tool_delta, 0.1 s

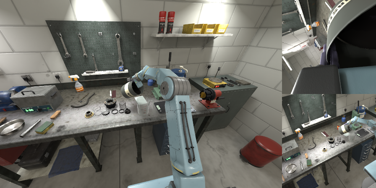R -87 357 737, -68 58 45, 49 82 -31, 3. Base. Camera 651, 0 55 83, 100 0 0

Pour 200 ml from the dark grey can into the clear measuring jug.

R502499498501501501497
